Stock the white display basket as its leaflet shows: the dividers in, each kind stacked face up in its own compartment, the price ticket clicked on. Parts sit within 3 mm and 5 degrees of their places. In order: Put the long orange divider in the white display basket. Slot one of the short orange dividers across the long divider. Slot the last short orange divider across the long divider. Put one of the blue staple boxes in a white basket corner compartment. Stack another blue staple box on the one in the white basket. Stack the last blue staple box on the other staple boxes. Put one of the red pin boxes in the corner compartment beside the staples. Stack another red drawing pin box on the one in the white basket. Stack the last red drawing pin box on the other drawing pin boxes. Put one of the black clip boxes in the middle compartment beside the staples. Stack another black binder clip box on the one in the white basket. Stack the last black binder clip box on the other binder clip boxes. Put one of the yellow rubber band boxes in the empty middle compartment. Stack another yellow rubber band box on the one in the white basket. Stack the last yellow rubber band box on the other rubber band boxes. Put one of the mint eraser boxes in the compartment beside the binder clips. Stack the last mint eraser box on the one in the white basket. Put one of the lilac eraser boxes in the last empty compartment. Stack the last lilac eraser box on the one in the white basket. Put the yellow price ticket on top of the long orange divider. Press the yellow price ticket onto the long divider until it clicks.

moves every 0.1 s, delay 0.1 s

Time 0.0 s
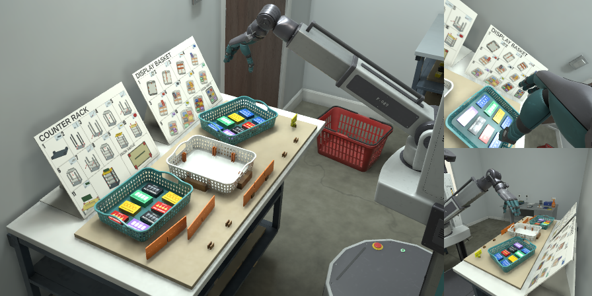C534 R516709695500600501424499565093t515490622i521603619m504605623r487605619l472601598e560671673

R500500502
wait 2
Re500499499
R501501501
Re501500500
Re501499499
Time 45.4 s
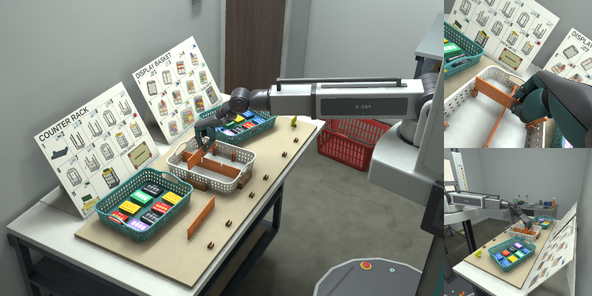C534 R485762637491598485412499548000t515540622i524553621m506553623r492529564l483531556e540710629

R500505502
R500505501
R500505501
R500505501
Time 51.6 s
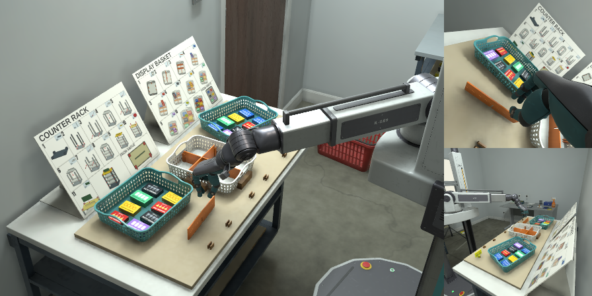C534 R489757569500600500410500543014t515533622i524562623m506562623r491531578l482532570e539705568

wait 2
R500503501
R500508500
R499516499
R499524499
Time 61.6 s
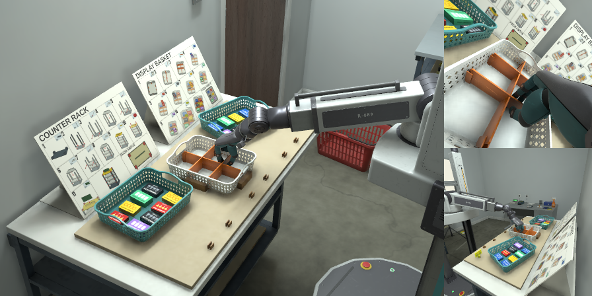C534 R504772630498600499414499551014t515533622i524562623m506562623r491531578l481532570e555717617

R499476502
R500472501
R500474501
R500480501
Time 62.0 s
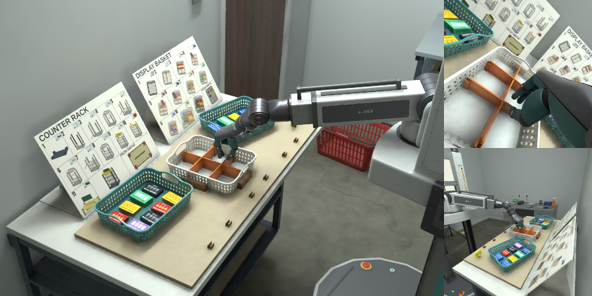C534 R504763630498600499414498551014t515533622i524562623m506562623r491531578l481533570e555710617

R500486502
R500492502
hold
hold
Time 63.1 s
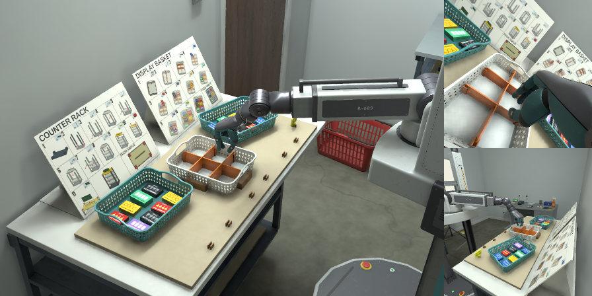C534 R504756630498600499414499551018t515530623i524566623m506561622r491531578l481533570e556705617

Rt501473497i495522495m501486473
Ri495511496m501494483
Rm501497492
hold
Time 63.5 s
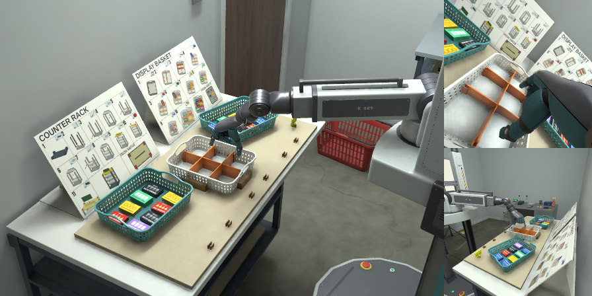C534 R504756630498600499414499551063t515492622i517603619m506538590r491531578l481533570e556705617

R500500502500501500500t500503500i500498500
R501500507500503500500t500506500i500495501
R502500514500507500500t500509500i500492502
R504499526500514500500t499510500i499491503
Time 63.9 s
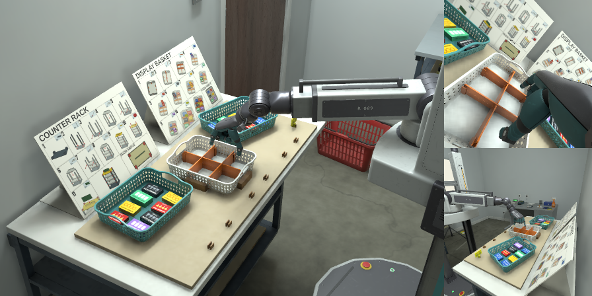C534 R504756631498600500415498553060t516494622i516601619m506536587r491531578l481533570e556705617

R506499536500521500500t499511500
R508499545500525500500t500511500
R508498550501528499500t500510500i500495501
R508498552501530499500t500508500i500493501
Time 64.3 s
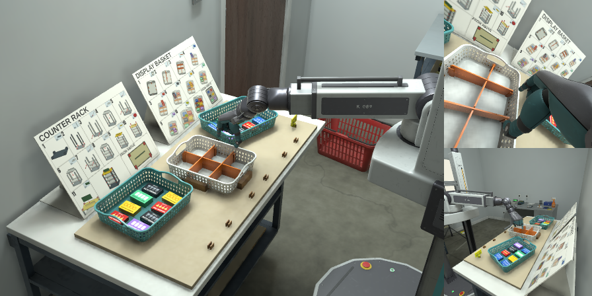C534 R507756645498600500433499574043t515507622i515593622m506536587r491531578l481533570e554704623

R509499552501530500500t500506500i500490501
R509499552501529500500t500504500i500489501
R509498552501529499500t500503500i500491500
R508498552501530499500t500503500i500494500
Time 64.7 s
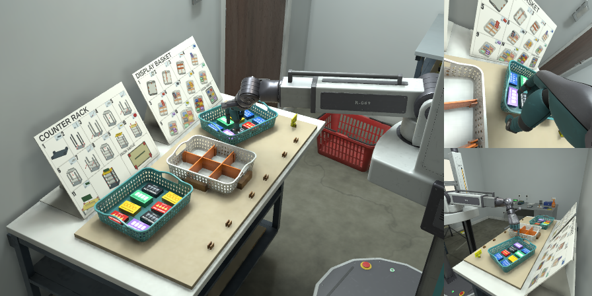C534 R511756667498600500471499596029t515515622i515582623m506536587r491531578l481533570e548704635

R508498552501530499500t500504500
R509498552501530499500t500499500
R509498553501530499500t500500499i500493500m500500499r500500498l501500500
R509499553501529499500t500497500i500499500m500501500r500500499l501500501
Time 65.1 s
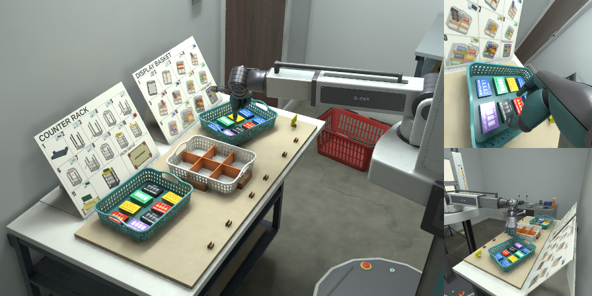C534 R514755686499600501510499600022t515519622i515577623m506536587r491531578l481533570e538704651

R509499552500529499500t500501500i500498500
R509499551500529499500t500504500m500500501
R508500549500528499500t500502500i500499500
R507503543501524499500t501507499i501492499m500499498r500499498l501500499
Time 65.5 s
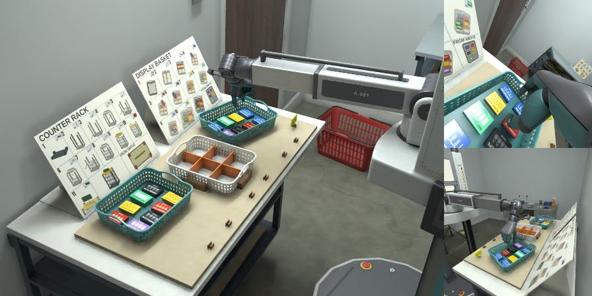C534 R519754708500600501551499586023t515518622i515574623m506537587r491531578l482532570e529703674

R506504534501519500500t500502500i499500500m499500500r500500499l500500501
R504504522500512500500t500503500i500498500m500500499l501500500
R502503514500507500500t500508498i500494499m500499497r500499497l501500498
R501502507t500499500i500502500m500500501r499500500l500500501
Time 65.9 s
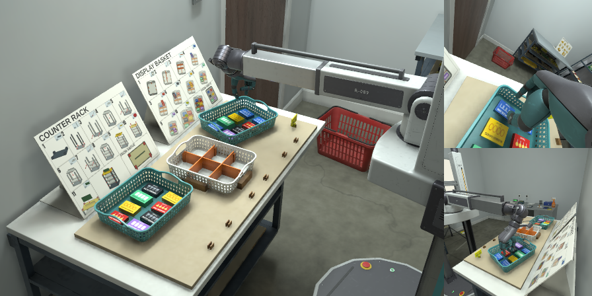C534 R522756726501600501577499563016t515523621i515571623m506536586r491531578l482532570e523705691

R501501502500501500500r500500501
hold
R500500501
hold
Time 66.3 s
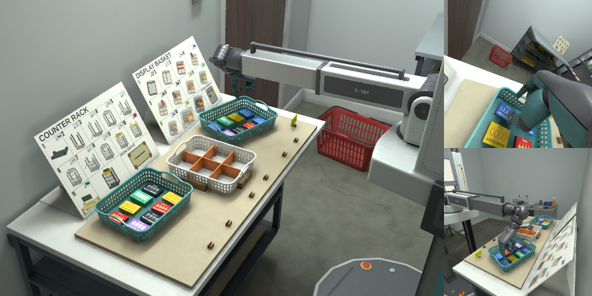C534 R522756727501600501579498561017t515522621i515572623m506536587r491531579l481532571e523705693

Rr500500499
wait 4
R501500500
hold
hold
hold
R501506501
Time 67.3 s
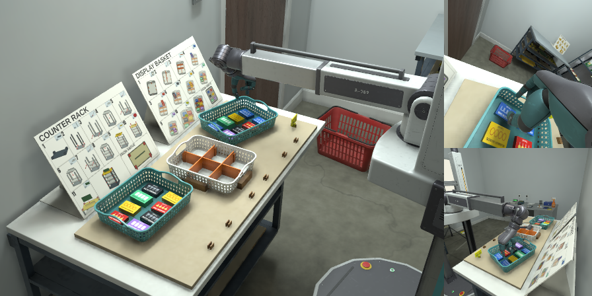C534 R522756727501600501579498561018t515522621i515572623m506536587r491531578l481532571e523705693

R502514502
R504523503
R504531503500501500500
R503534503
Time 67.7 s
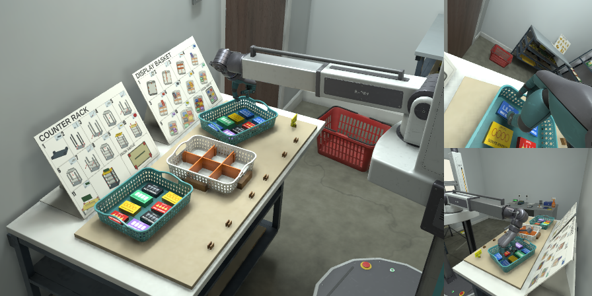C534 R523762728501600501579498561018t515522621i515572623m506536587r491531578l481532571e523710693

R502531502
R501523501
R501514501
R501507501
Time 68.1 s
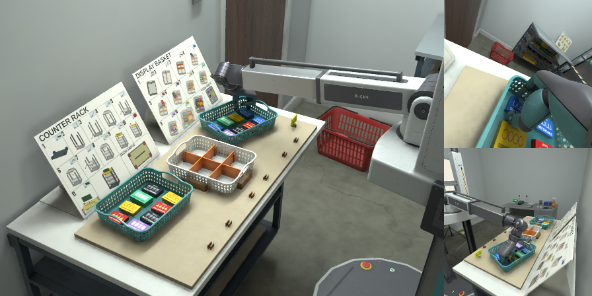C534 R524775728501600501580498560018t515522621i515573623m506536587r491531578l481532571e524722694

Rt500503500i500498500m500500499l501501500
Rt501508499i501493500m500499497r500499497l501500498
Rt501512498i501489499m500498496r500499496l502499496
Ri501489498m500498496r500499496
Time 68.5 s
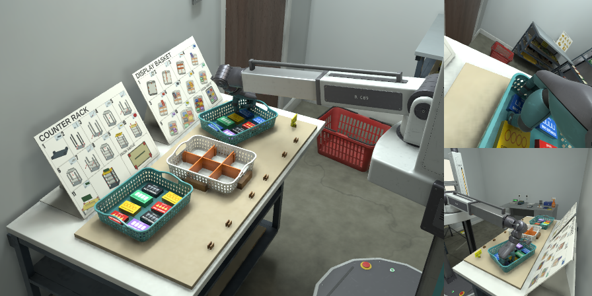C534 R524777728501600501580498560017t515522622i515572623m506536586r491531578l482532570e524723694

Rt500513497i501487498m501498496r500499496l502499496
Rt501514496m501498496r500499496l502499496
Rt501516496i502485497m500499496r500499496l501499496
Rm500499496r500499496l501499496
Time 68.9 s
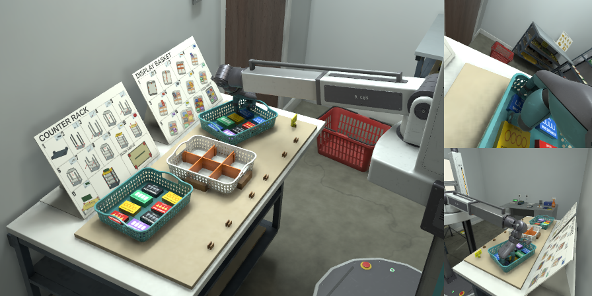C534 R524777728501600501580498560014t515523622i515571623m507534581r492530573l483530565e524723694

Rm500499496r500499496l501500497
Rm500499496r500499496
R500499500m500499496r500499496l500501498
R500493500m500499496r500499496
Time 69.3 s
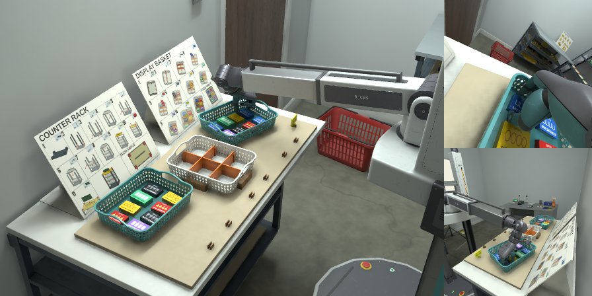C534 R524777728501600501580498560013t515524622i516571623m507532575r492528569l484530560e524723694

R500485501
R500473501m500500497r500500497l500501498
R501462501
R502457501500502500500
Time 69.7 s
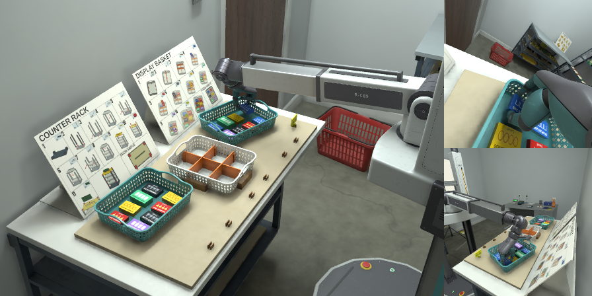C534 R524768728501600501580498560013t515524622i516571623m507532572r492528566l483531557e524718694

R506459503501506501500
R516471509504516504500m500501499r500501498
R526483514508527506500
R533494517511536507500
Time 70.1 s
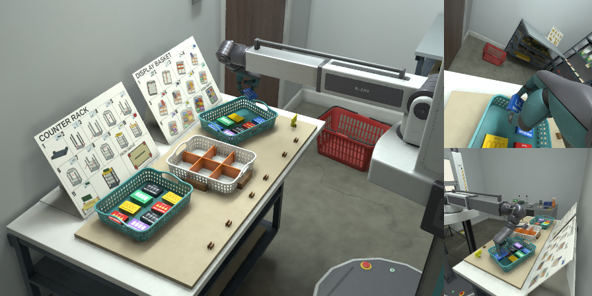C534 R527754730498600504586499551013t515524622i516571623m507532570r492528565l483531556e526703696

R536499519512540507500
R536502519513541505500
R534503518513540502500
R530503516512535500500
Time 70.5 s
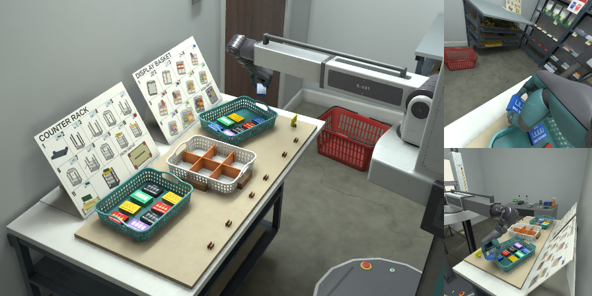C534 R544753739498596527599506488013t515524622i516571623m507533570r492529564l483531556e535703707

R524503514510528499500
R516503510507519499500
R510502506504512499500
R504501503502506499500
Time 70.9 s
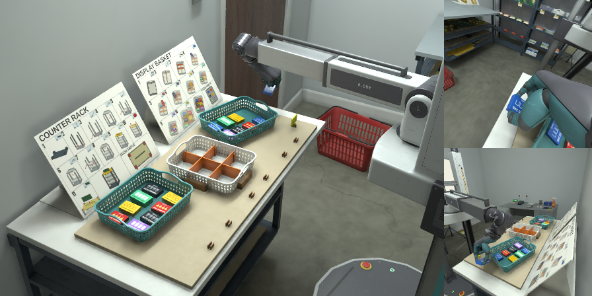C534 R553754744510592538589509456013t515524622i516571623m507533570r492529564l483531556e540705717

hold
hold
R501500500
hold
hold
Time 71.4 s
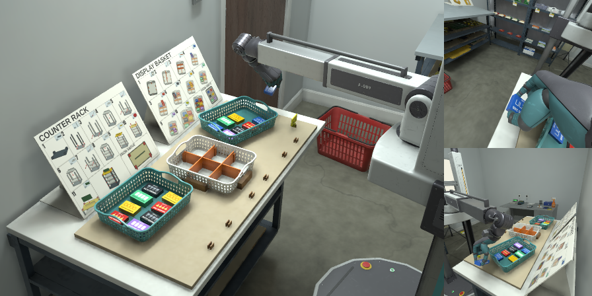C534 R554754745513591539587509451013t515524622i516571623m507533570r492529564l483531556e540706718

hold
B500501500
B500506500
B499513500
B498519500
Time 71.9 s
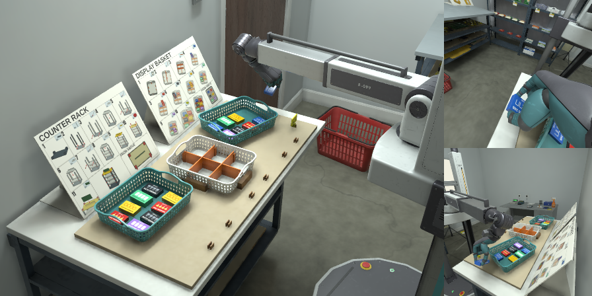C534 R554754744512591539587509451013t515524622i516571623m507533570r492529564l483531556e539706718

B498526500
B498532500
B497537500
B497543500
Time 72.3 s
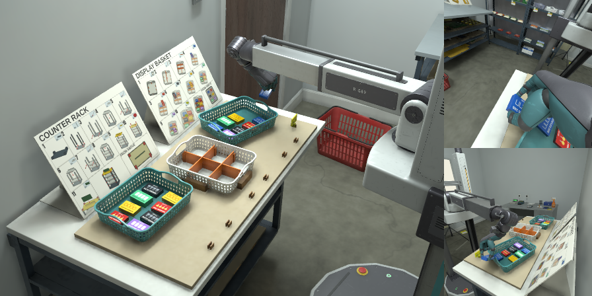C534 R548754735512591539587509451013t515524622i516571623m507533570r492529564l483531556e533706709

B497548500
B496553500
B496557500
B496560500
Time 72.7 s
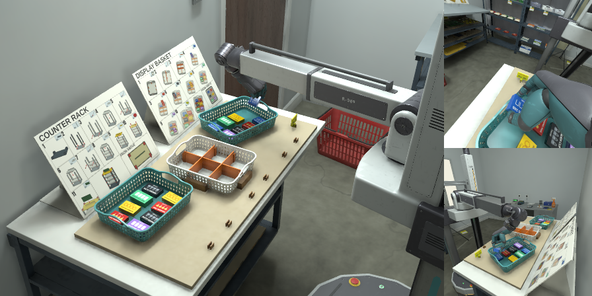C534 R535754719512591539587509451013t515524622i516571623m507533570r492529564l483531556e521706692

B495562500
B495564501
B495566501
B495566500
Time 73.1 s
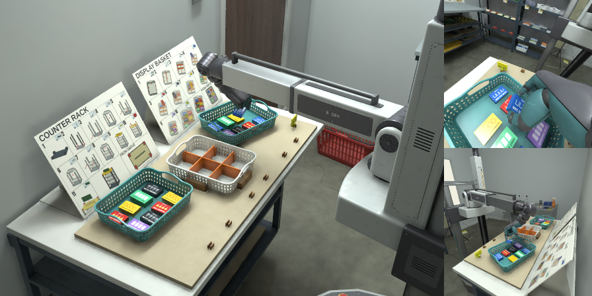C534 R519754697512591539587509451013t515524622i516571623m507533570r492529564l483531556e505706670

B495566500
Rt502516496 B496565500
B496564500
B496562500
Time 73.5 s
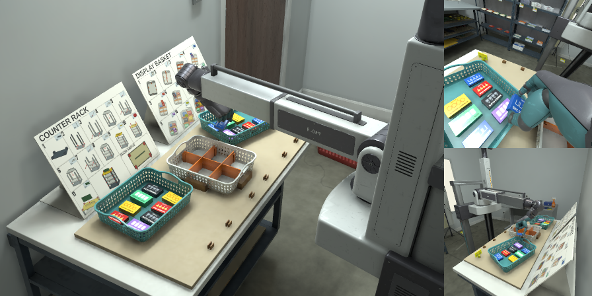C534 R502754673512591539587509451013t515524622i516571623m507533570r492529564l483531556e488706647

B496559500
B496555500
B496551500
B496546500
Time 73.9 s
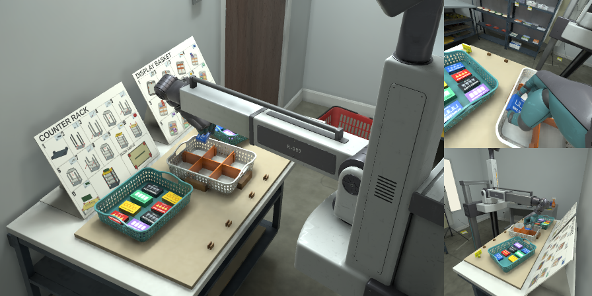C534 R486754652513591539587509451013t516524622i516571623m507533570r492529564l483531556e472706626

B497541500
B498536500
B498530500
B498524500
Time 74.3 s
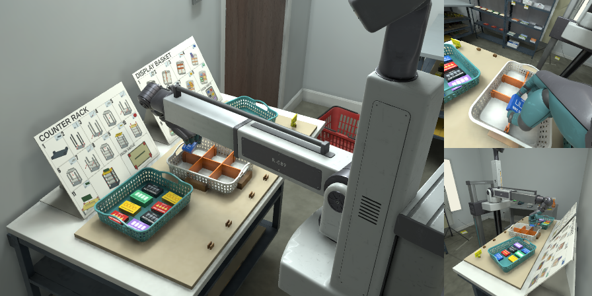C534 R477754639512591539587509451013t516524622i516572623m507533570r492529564l483531556e461706612

B498517500
B499510500
hold
hold
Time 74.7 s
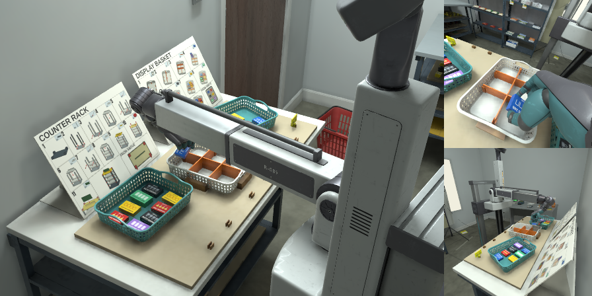C534 R471754631513591539587509451013t516524622i516572623m507533570r492529564l483531556e457706605

hold
hold
hold
hold
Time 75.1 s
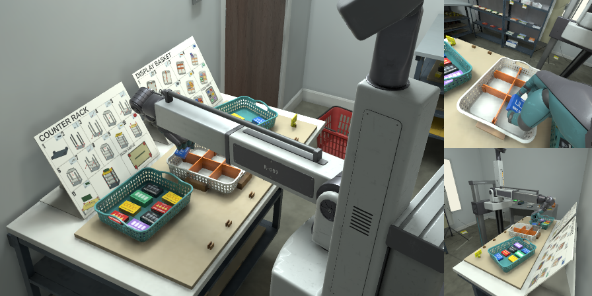C534 R471754631512591539587509451013t516524622i516572623m507533570r492529564l483531556e457706605

hold
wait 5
R501506501498500500500
R503512502495500500500
R504520504493500499500
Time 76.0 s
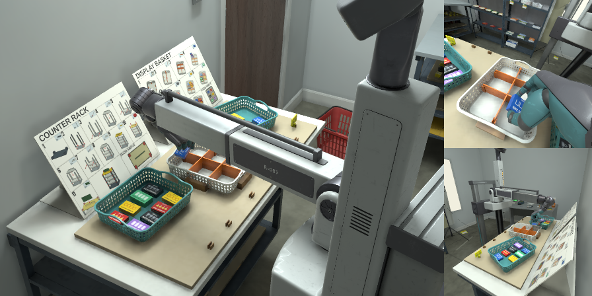C534 R471755631512592538587508451013t516524622i516572623m507533570r492529564l483531556e457707606

R504527504492500498500
R502530502493500498500
R500528501496500498500
R500521501498500498500
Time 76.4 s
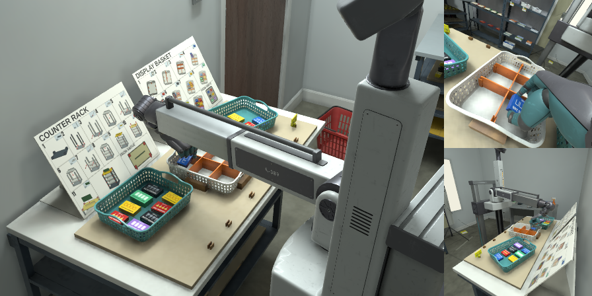C534 R473766632515595528587501451013t516524622i516572623m507533570r492529564l483531556e457716611

R500513501498500498500
R500506500
R500502500
hold
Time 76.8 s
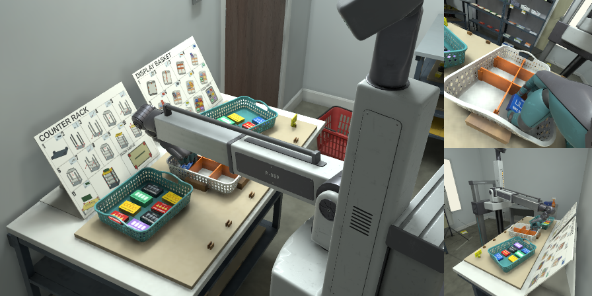C534 R473773632517595525587497451013t516524622i516572623m507533570r492529564l483531556e455723612

hold
R500500501t502512497i501489498
R500501501t500504499i500496499
Rt500499500i500501500r500500501
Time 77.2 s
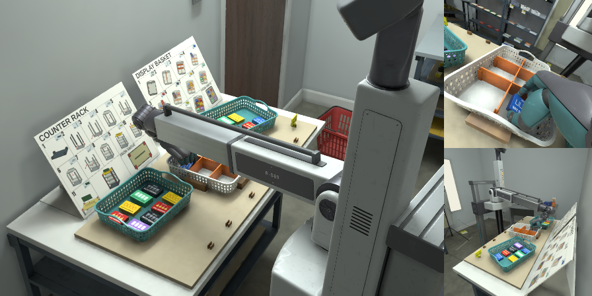C534 R473773632517595525587497451013t516524622i515572623m507533570r492529564l483531556e455723612

R500501500r500500501
R500501500t500499500r500500499
Rr500500499
Ri500499500
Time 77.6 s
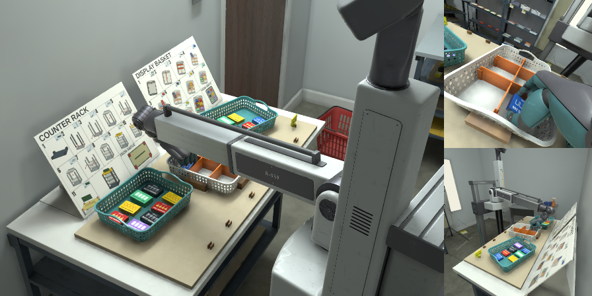C534 R473773632517595525587497451016t516522622i515574623m507533570r492529564l483531556e455724612

R501500500
R501499500
Rt499500500
hold
hold
